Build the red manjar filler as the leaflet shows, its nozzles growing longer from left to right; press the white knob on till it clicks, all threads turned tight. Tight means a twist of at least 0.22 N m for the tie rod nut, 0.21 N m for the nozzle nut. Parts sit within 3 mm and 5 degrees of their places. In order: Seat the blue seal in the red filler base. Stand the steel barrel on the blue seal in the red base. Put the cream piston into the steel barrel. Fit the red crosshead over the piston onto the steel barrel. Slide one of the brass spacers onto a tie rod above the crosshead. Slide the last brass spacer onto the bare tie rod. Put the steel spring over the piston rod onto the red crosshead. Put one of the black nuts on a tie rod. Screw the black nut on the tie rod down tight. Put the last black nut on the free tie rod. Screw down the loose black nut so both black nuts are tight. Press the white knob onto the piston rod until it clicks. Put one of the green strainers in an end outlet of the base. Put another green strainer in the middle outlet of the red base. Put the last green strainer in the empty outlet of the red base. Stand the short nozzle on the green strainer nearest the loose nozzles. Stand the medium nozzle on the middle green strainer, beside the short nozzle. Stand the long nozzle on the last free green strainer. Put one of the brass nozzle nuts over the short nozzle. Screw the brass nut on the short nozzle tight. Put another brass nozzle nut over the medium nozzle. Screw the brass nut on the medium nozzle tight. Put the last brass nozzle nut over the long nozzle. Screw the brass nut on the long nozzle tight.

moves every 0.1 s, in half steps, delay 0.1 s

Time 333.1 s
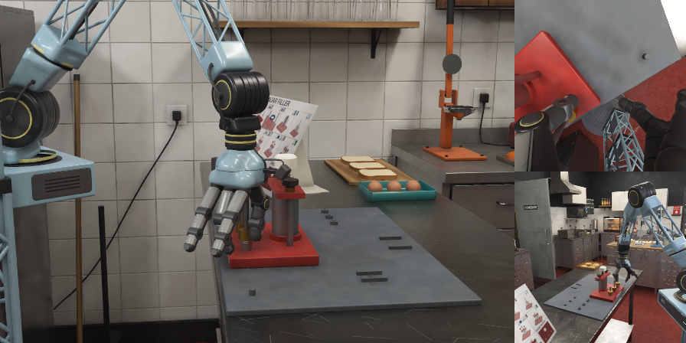C511 R492595559500600500447500415068t500451676i530625657m500543678r470624657e441441621

R438498553t500501500
R494500580t500499500
R541502577
R557502554
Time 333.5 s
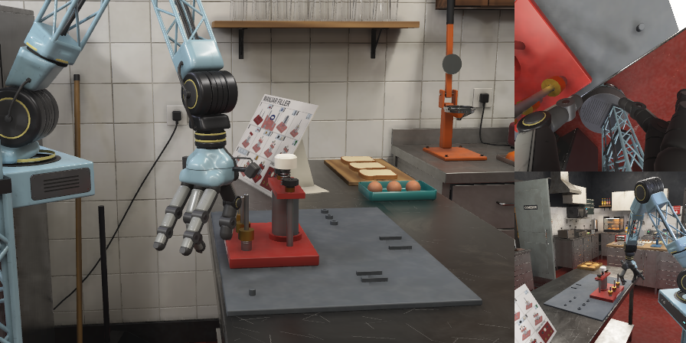C511 R481595566501600500447500415064t500456676i530625657m500543678r470624657e434436623

R557500523
R560500490t500497500
R548502460
R520500440t500503500
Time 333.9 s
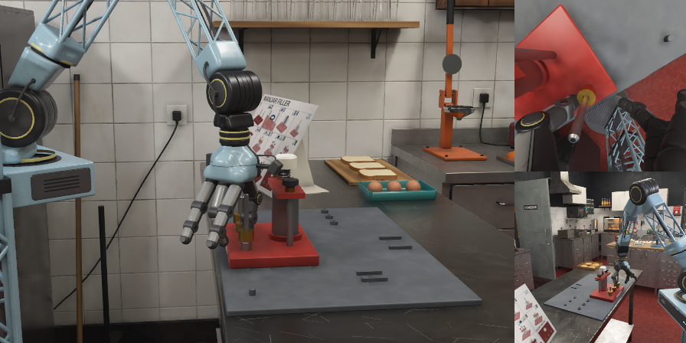C511 R493595573500600500448500415068t500451676i530625657m500543678r470624657e439439628

R487500426t500505500
R459500413t500509500
R430500439t500512500
R415498500t500506500
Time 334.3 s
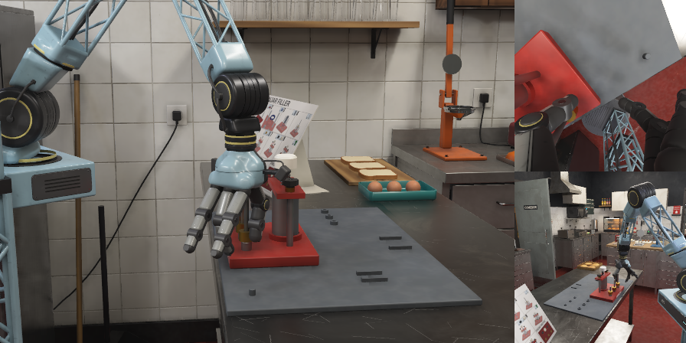C511 R492596559500600500447500415068t500451676i530625657m500543678r470624657e442442621

R439498555t500501500
R494498580
R541500575t500498500
R555502555
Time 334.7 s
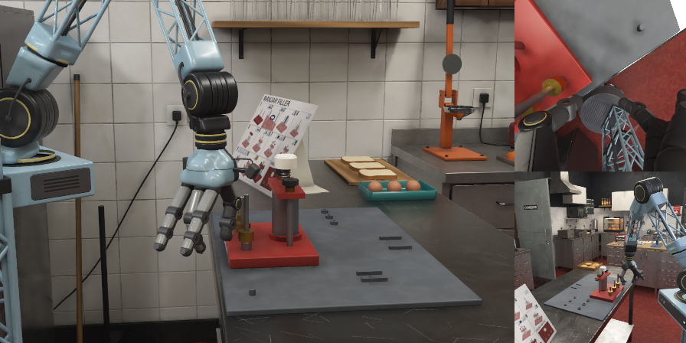C511 R481595566501600500447500415063t500456676i530625657m500543678r470624657e434436623

R557502523
R562502489
R550502460
R520500440
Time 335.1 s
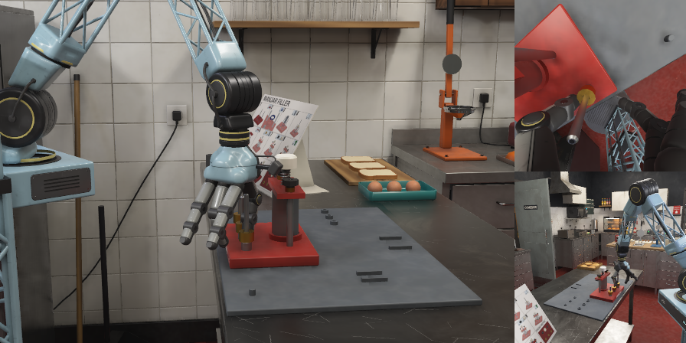C511 R493596573500600500448500414068t500451676i530625657m500543678r470624657e439439628

R487498426t500505499
R460500414t500509499e496502444
R431500441t500511499
R413498500t500505500
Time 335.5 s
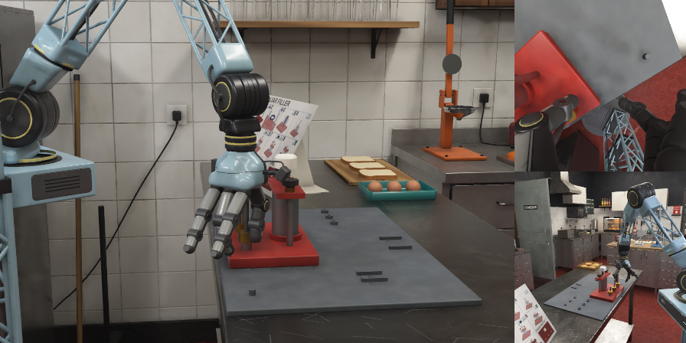C511 R492596559500600500447500415068t500451676i530625657m500543678r470624657e442442621

R439498555t500501500
R494498580t500499500
R540500573
R555504555
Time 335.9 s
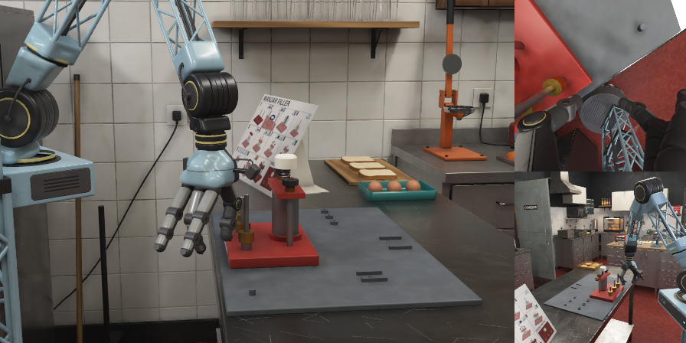C511 R482595566501600500447500415063t500456676i530625657m500543678r470624657e434437623

R557502523t500497501
R562500489t500495501
R550500460
R520502440
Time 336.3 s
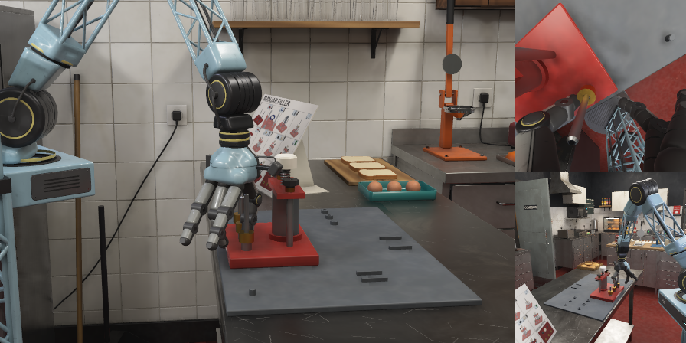C511 R493596573500600500448500414068t500452676i530625657m500543678r470624657e439439628

R487500426t500505500
R459500413t500508499
R430500439t500511499
R415498500t500506499
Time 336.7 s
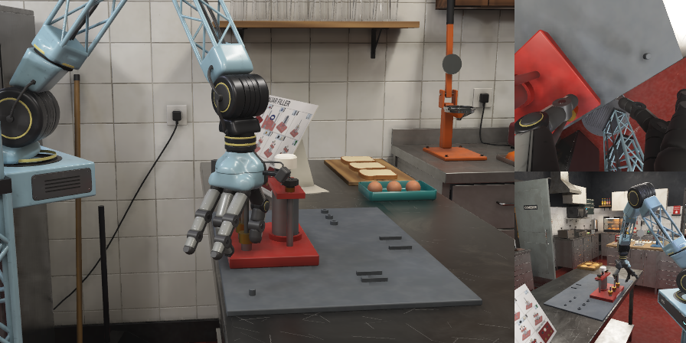C511 R492596559500600500447500415069t500451676i530625657m500543678r470624657e442442620

R434500554t500501500
R480500577
R513500563
R513500531
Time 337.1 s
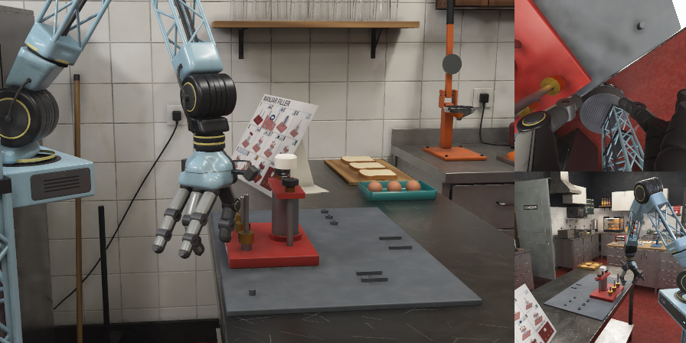C511 R480596566501600500447500415064t500456676i530625657m500543678r470624657e434437622

hold
hold
hold
R501500502
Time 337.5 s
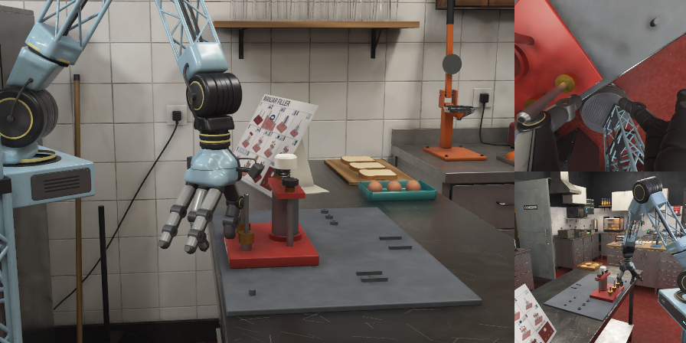C511 R482596570500600500447500415064t500455676i530625657m500543678r470624657e434436625

hold
R503500503
R506502506
R520502516
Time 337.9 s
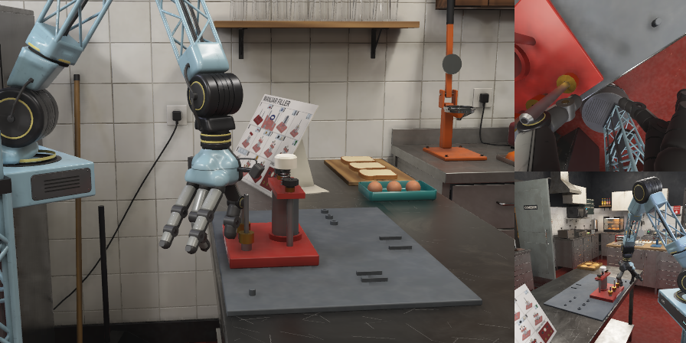C511 R482596570500600500447500415064t500455676i530625657m500543678r470624657e434436625

R545502527
R559502518
R557500489
R542500456
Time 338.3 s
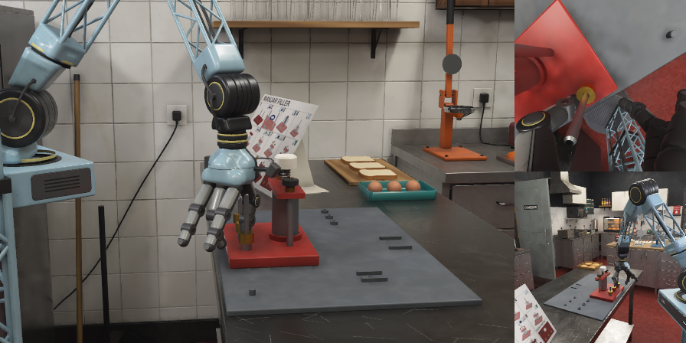C511 R491597574500600500448500415066t500453676i530625657m500543678r470624657e438439628

R519500438
R507498447t500506500
R511498471t500509499
R515500507500500500500t500508499
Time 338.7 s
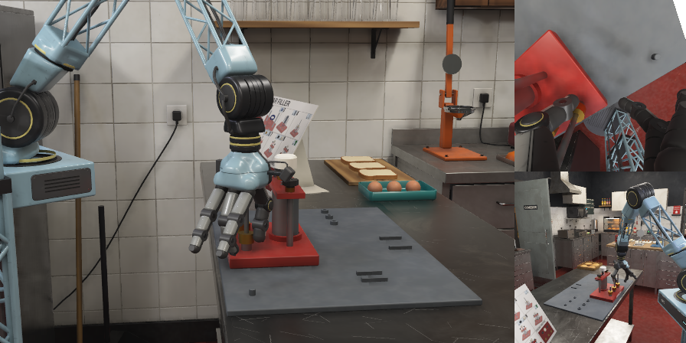C511 R496597564500600500447500415068t500452676i530625657m500543678r470624657e443443624

R514500540t500504500
R505500545499498498500t500500501
R497498528501496496500t500498500
R494500513502492493500t500498500
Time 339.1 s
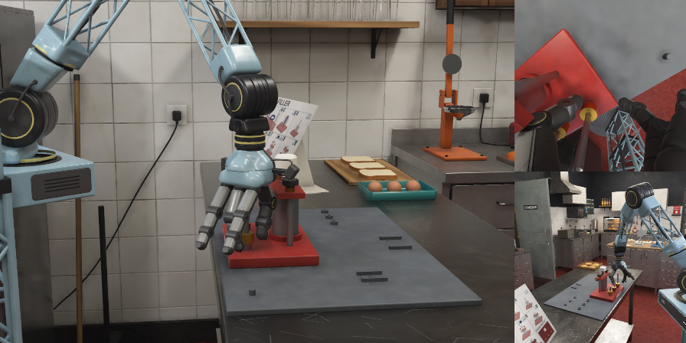C511 R499597571501600500448500415063t500456676i530625657m500543678r470624657e443443627

R489502510504488488500
R486502515505484484500
R484502516504482482500
R487502513503484484500
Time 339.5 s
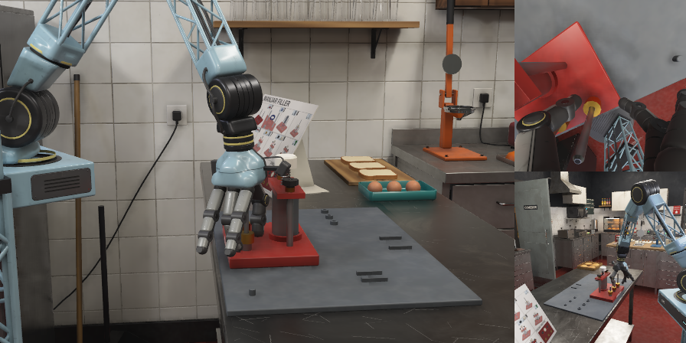C511 R496597574510599503457507410065t500455676i530625657m500543678r470624657e438439623

R493500509503490490500
R495500504502496495500
hold
hold
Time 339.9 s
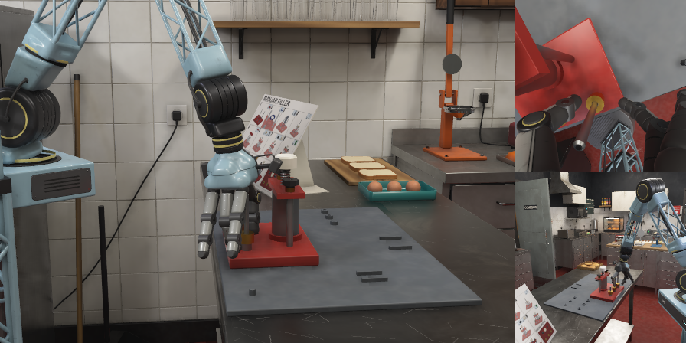C511 R495597576516599505463511408065t500455676i530625657m500543678r470624657e432436617

hold
R501500504t500503500m500497500
R500500506t500507500m500493500
R501498508t500510500m500490500
R501498508t500512500m500489500
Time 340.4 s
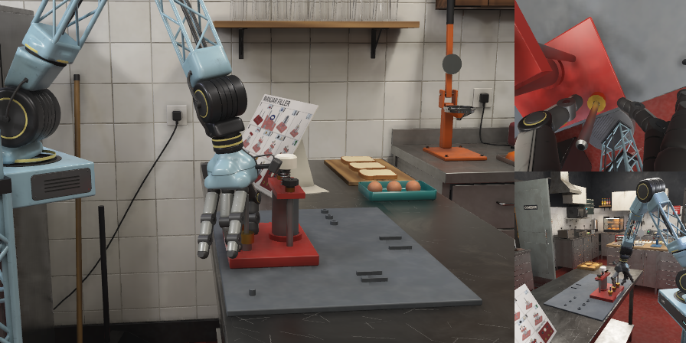C511 R495597577516599505463511408058t500458676i530625657m500539678r470624657e432436618

R501500508t500504499i500499501m500494499r500499501
R503500508t500515496i500494505m500479494r500495505
R502498506t500502500i500500501m500499501r500501500
Rt500502500m500498501r500501499
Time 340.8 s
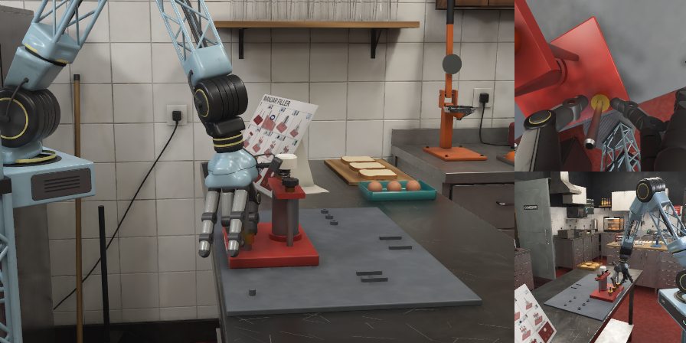C511 R496597578516599505463511408033t500469674i530622659m500526676r470622659e432436618

Rt500509498i500498502m500485496r500499500
Rt500499501i500502499m500501501r500501499
Rt500499501
Rt500501500i500502498m500495499
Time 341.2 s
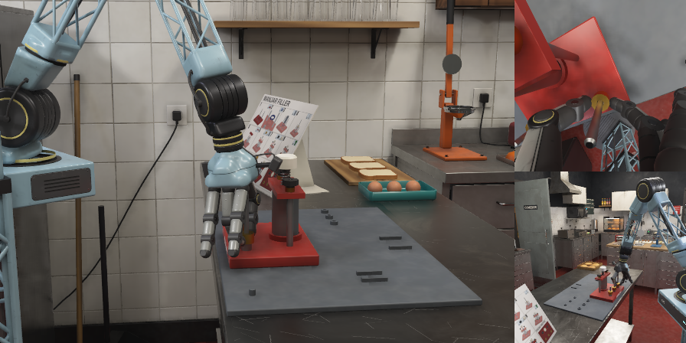C511 R495597578516599505463511408030t500473675i530623659m500526677r470620661e432435619

Rt500515495i500496503m500474490r500501499
Rt500527489i500493506m500457479r500496504
Rt500528487i500492506m500454475r500492506
Rt500528488i500492506m500455476r500491507
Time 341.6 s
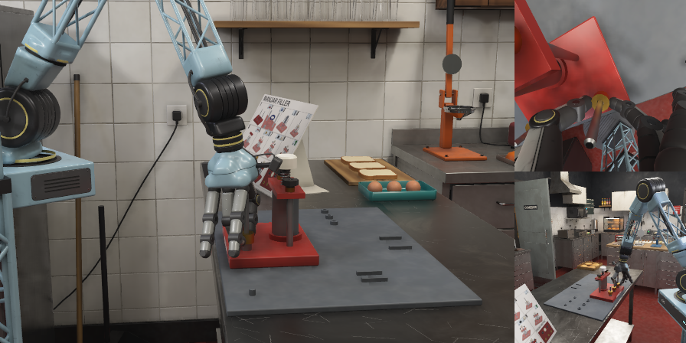C511 R495597578516599505463511408025t500476674i530620661m500524677r470619662e432435619

Ri500492506r500492506
R501500502500508500500i500492505m500454475r500492505
R501500502502516499500i500492505r500494504
R501500502502522499500i500492505r500495503
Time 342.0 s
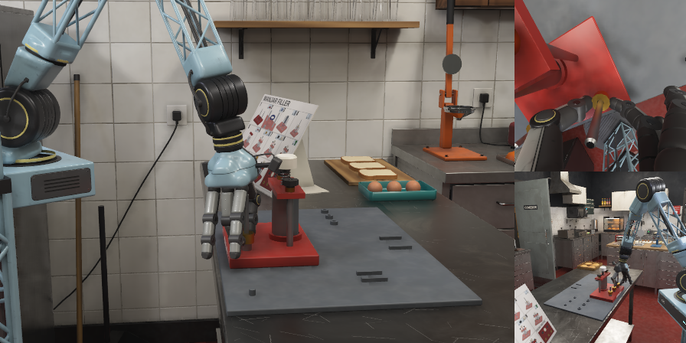C511 R495597578516599505460511409024t500476674i530610668m500524677r470608670e432435619

R503500501500526500500i500492505r500494504
R503500501499528498500i500492505m500455476r500495503
R503500501499530498500i500493504
R503500501500530500500
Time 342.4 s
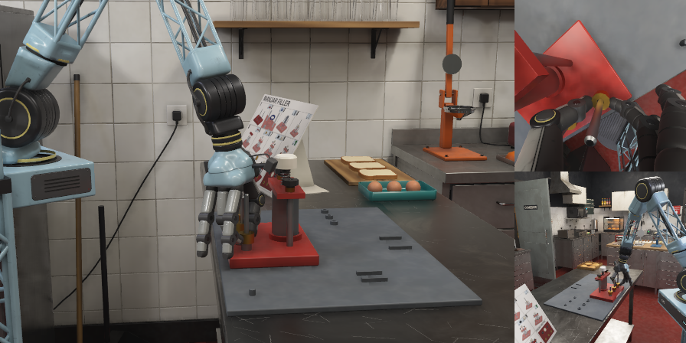C511 R495597579517598502444511418023t500476674i530600674m500523677r470603673e432435622

R504500501500528500500
R504500499500526500500
R504500499502522499500i500499500m500456476r500499500
R504500499500514500500
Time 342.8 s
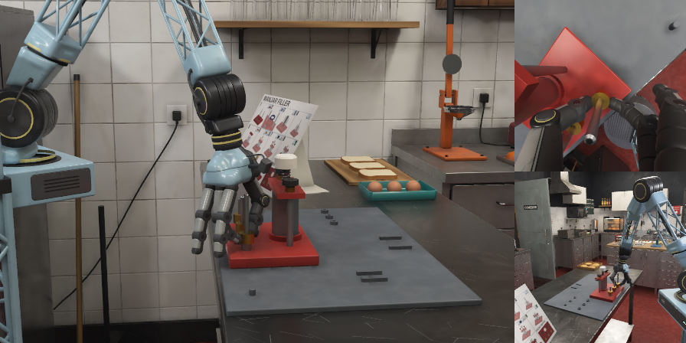C511 R495597579517599498429511430023t500476674i530598676m500522677r470602674e433436627

Ri500499500r500498501
Ri500498501r500497501
hold
Rt500521491m500466484
Rt500507498i500501500m500487496r500501500
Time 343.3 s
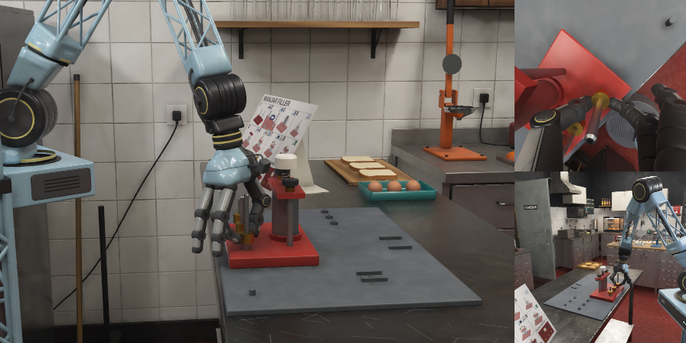C511 R495597579516599498427511433023t500476674i530595676m500522677r470598675e434436628

Rt500499500i500501499m500500501r500503499
Rm500501500
Rt500499500
Rm500500499
Rt500498500m500501500
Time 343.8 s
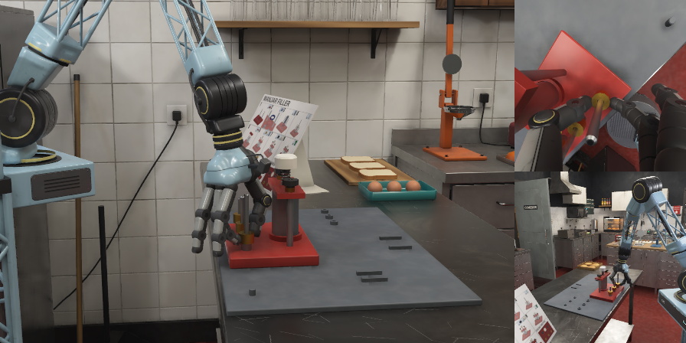C511 R495597579517599498426511433029t500474674i530596676m500526677r470600674e434436628

Rt500493500i500510495m500506500r500508495
Rt500491501i500519489m500507501r500515491
Ri500520488r500516490
Rt500496501i500518488r500514490
Rt500499501i500512491m500501500
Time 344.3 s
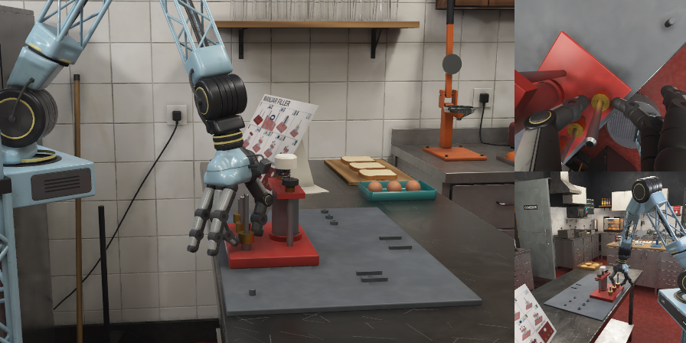C511 R496597579517599498426511433042t500467675i530611667m500532678r470614666e434436628

Ri500507494r500505495
Ri500503497r500505495
R500496500i500504496r500505496
R500486500i500503497r500503497
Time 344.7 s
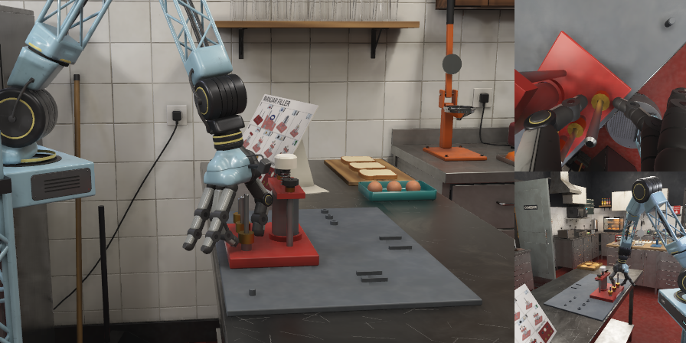C511 R496597579517599498426511433044t500465676i530620661m500533678r470619662e434436628

R498470501r500505496e475486502
R496446501i500503497r500503497e456476509
R496426499i500503497e443470520
R496412501i500503497
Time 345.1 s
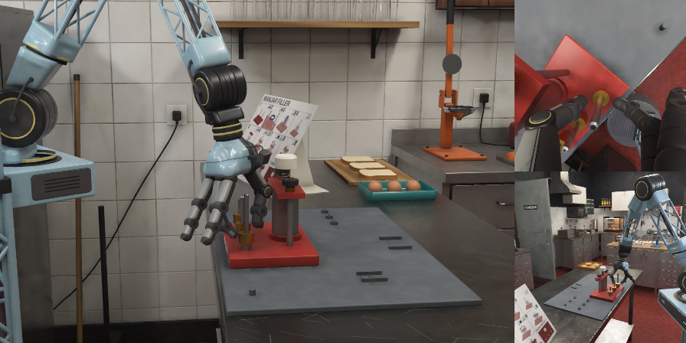C511 R495591578517599498426511433044t500466676i530619662m500533678r470623658e428433629

R496406501501500502500i500506495
R496402501501500508500i500507494
R500398500503500516500
R503400501503500520500
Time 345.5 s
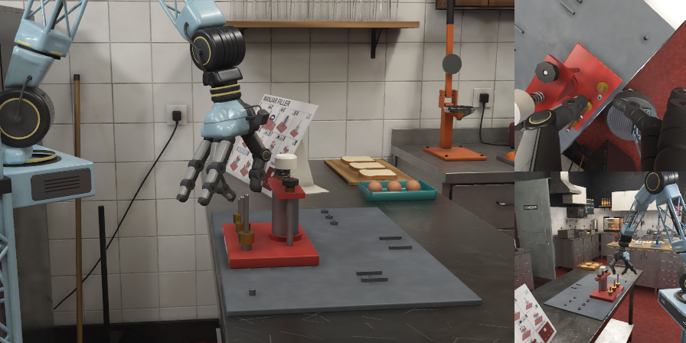C511 R494571579515599498426510433044t500466676i530621660m500533678r470625657e414427634

R504408499503500520500
R502432499501500516500
R502458499502500512500
R503482501
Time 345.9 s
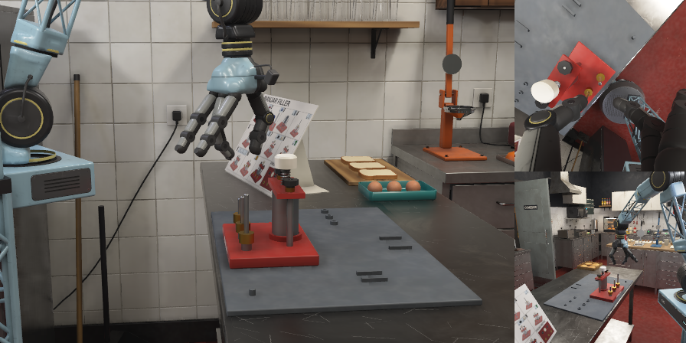C511 R494552579503600499425502434044t500466676i530625657m500533678r470625657e409425635

hold
hold
hold
hold
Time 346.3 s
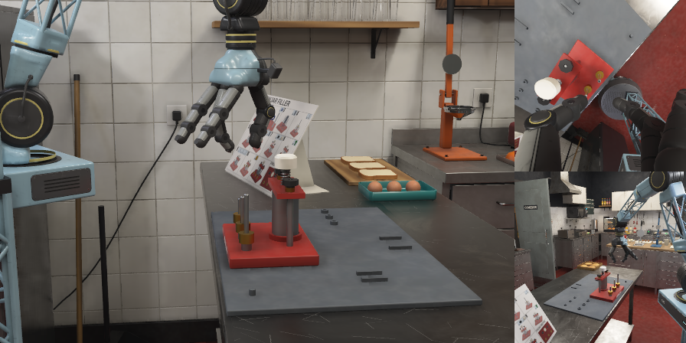C511 R494550579500600500425500434044t500466676i530625657m500533678r470625657e410425636

hold
hold
hold
hold
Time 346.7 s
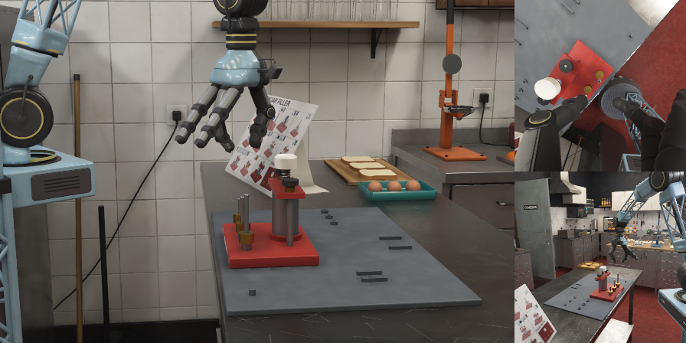C511 R495550579500600500425500434044t500466676i530625657m500533678r470625657e410425636

hold
hold
hold
hold
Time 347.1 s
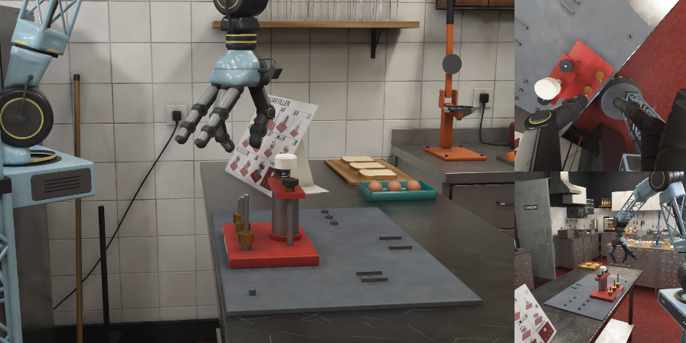C511 R495550579500600500425500434044t500466676i530625657m500533678r470625657e410425636

done
